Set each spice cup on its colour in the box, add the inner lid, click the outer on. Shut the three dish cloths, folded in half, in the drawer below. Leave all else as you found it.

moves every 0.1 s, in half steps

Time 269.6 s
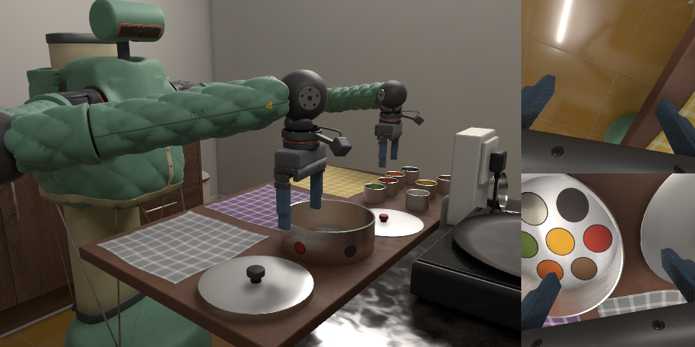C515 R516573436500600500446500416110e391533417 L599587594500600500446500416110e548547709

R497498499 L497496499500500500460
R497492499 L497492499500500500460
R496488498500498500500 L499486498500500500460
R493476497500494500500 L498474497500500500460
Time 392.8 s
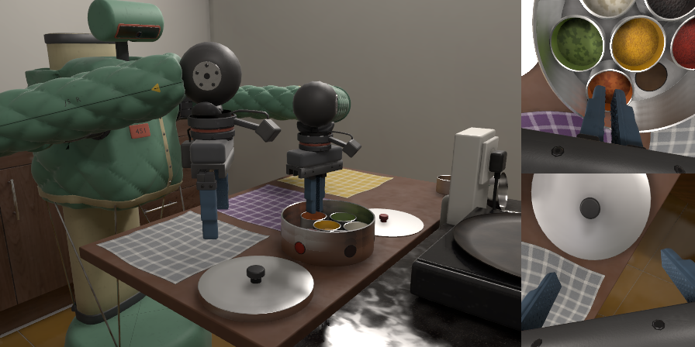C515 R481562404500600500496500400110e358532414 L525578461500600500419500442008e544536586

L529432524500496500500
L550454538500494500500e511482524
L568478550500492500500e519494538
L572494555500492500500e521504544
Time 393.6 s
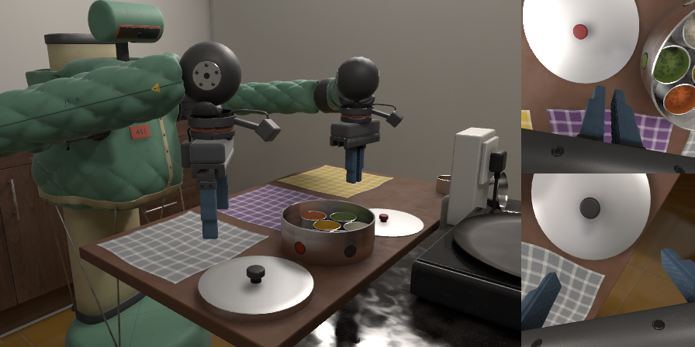C515 R481562404500600500496500400110e358532414 L548569477500600500424500435008e553532605

L573496557500492500500e514508539
L572498555500492500500e512502535
L575498556500492500500e511504534
L575500556500490500500e509508535
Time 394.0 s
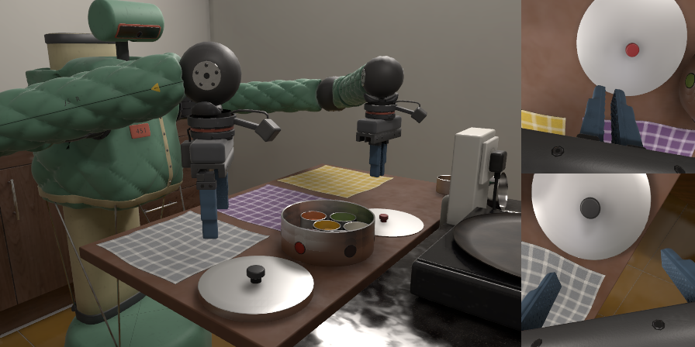C515 R481562404500600500496500400110e357532414 L565569490500600500429500430008e556532615

L575496556500490500500
L572498555500492500500
L575496556500492500500
L573496557500492500500
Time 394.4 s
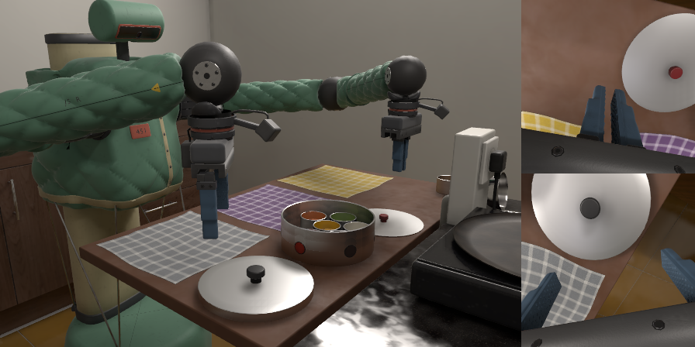C515 R481562404500600500496500400110e357532414 L581569501500600500433500426008e558532625

L572498555499492498500e505500525
L572498555499492498500
L573496554500492500500
L573500554500492500500
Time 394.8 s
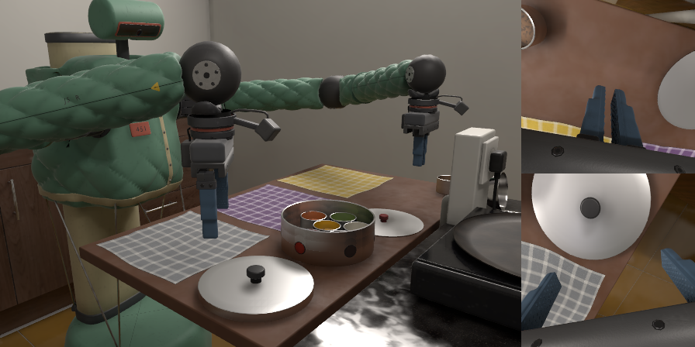C515 R481562404500600500496500400110e357531414 L597568512500600500438500422008e560532633

L573498554500490500500
L573498557500490500500
L572498555500492500500e498500508
L572504555499492498500
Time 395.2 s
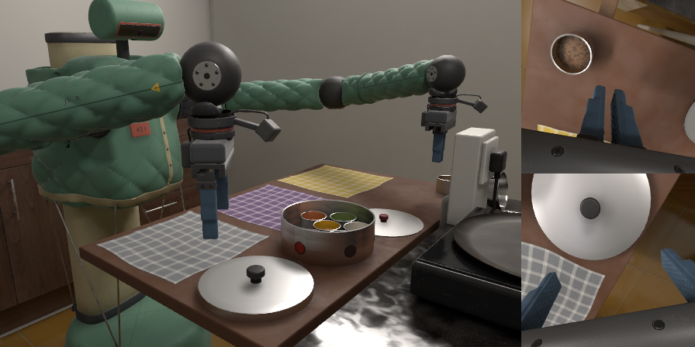C515 R482562404500600500496500400110e357532414 L612569523499600500443499418008e560532638

L564512548499492498500
L543528534
L519540516
L505536507
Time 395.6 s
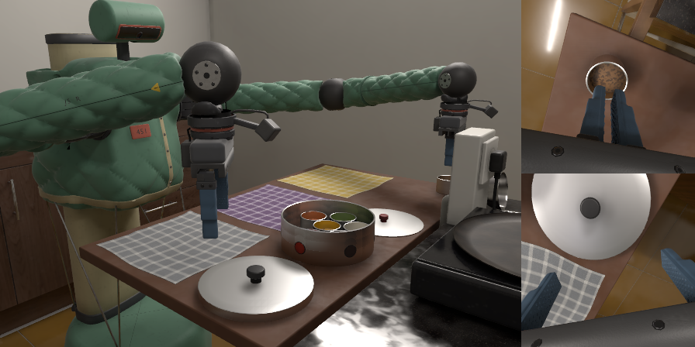C515 R481562404500600500496500400110e357532414 L622575530500600499446499416008e561535641

L499520503
L498506501
hold
hold
